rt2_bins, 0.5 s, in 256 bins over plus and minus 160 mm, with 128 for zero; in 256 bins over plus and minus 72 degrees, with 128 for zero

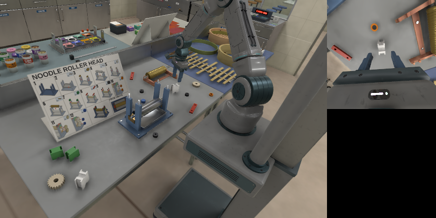R 517 -207 107, 0 1 -100, 92 -40 0, 56. Base. Camera -50 713 717, 44 -64 -63, -76 -64 12

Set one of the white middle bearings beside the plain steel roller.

0 127 127 117 128 128 127 126 128 128 128
